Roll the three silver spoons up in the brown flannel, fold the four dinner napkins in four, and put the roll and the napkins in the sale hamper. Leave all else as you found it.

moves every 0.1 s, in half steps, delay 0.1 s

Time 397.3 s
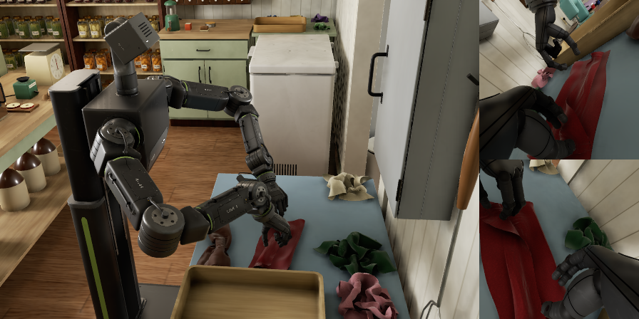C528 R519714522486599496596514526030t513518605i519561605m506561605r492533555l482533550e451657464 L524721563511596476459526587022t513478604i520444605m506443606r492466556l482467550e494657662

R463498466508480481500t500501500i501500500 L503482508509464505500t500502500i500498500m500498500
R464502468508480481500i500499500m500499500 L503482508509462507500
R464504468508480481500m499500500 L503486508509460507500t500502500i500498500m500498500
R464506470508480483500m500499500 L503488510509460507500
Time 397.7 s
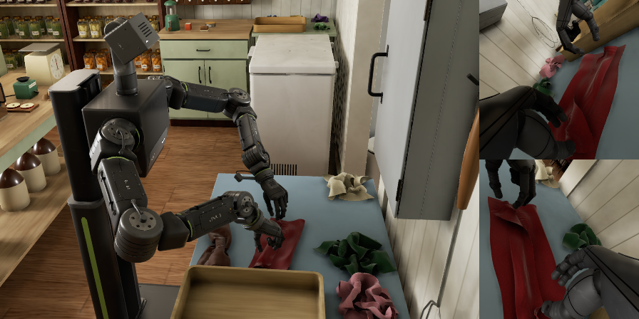C528 R515714517498600499593503536029t513519605i520560605m506561605r492533555l482533550e440654458 L524718565511598482444521580026t512480604i520441605m506441606r492466556l482467550e493660663

R466506474508482483500t500501500 L503490510509462507500t500502500i500498500e506506483
R471506478506484487500i500499500m500498500 L503490508507468505500i500499500
R478504483505488489500m500499500 L503492506506474503500
L501494504504482501500
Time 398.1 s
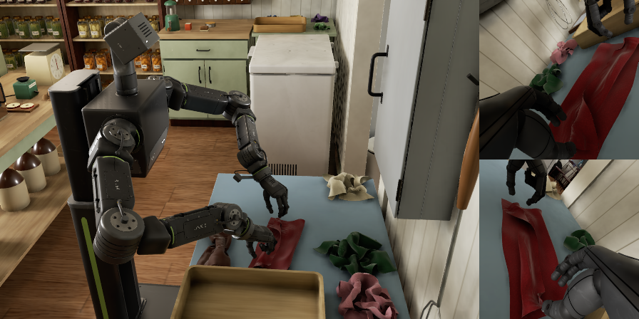C528 R510715513507600503589493545027t513520605i520559605m505559605r492533555l482533550e431652455 L525717566511599488428516568030t512482604i520440605m506440606r492466556l482467550e493661661

R491502495
hold
hold
R498498502 L498498502500500500500
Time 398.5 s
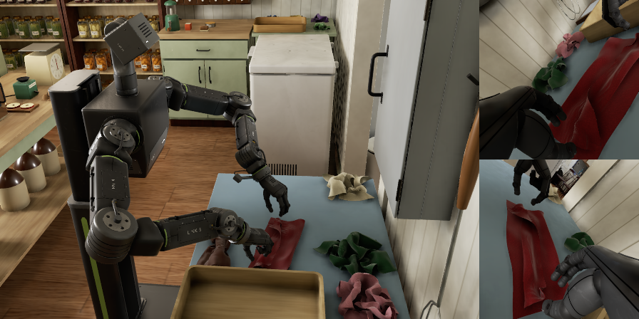C528 R508715511509599505587490547026t513520605i520559605m505559605r492533555l482533550e428651454 L525716566511599491423514563030t512482604i520439605m506440606r492466556l482467550e494662659

hold
hold
hold
R499498504
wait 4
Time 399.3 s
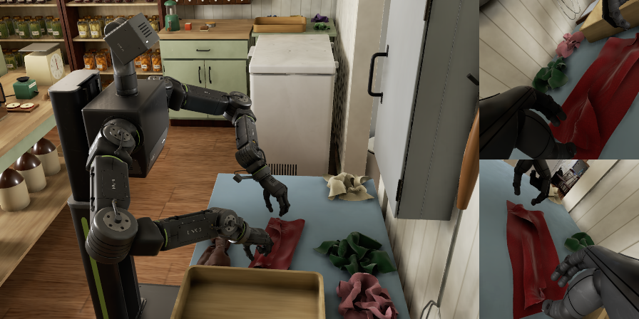C528 R508715511509599505588490547026t513520605i520559605m505559605r492533555l482533550e428651454 L525716567511599491423514563030t512482604i520439605m506440606r492466556l482467550e494662659

R500500502500506500500 L500500502498508498500m500499500
R502500502500514502500i500499500m500499500 L501500504496518497500i500499500
R504502503500524502500 L503500506493528495500
R506502503499532504500t500501500i499500500m500501500 L501500508491534493500t500501500
R508504503499536504500i500499500m500499500 L501502508489540491500
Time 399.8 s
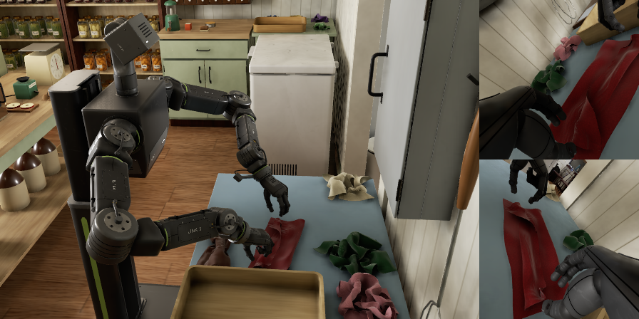C528 R509715511508600505590490543025t513520605i520558605m505558605r492533555l482533550e429652454 L526716567511599489428516567031t512482604i520439605m506439606r492466556l482467550e493661661

R510504501499538504500t500502500i500499500m500499500 L501502510487544492500m499499500
R510506501499538504500t500501500 L503502510485546492500
R508506501499538504500 L503502510485546490500i500499500
R508508503499534504500e526514511 L503502508485546490500
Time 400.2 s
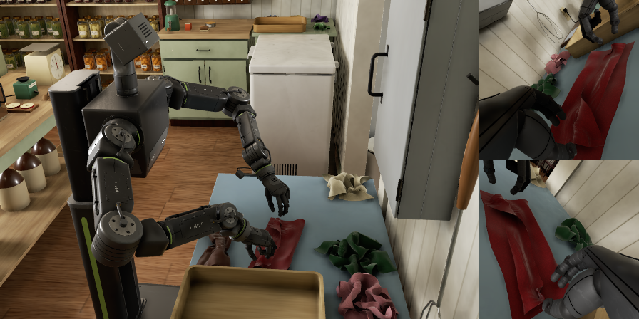C528 R510716511507600503597493525023t513522605i520557605m505557605r492533555l482533550e431655455 L526717567512597481445523580032t512483604i520439605m505438606r492466556l482467550e492658665

R506508501499530504500m500499500e524514511 L503502508485542492500t500501500
R504508501498522502500 L503502508487536494500
R502508502498516502500t499501499m500500501 L503502506489530493500
R500510502498508502500t499501500m500499500 L501506504489526495500
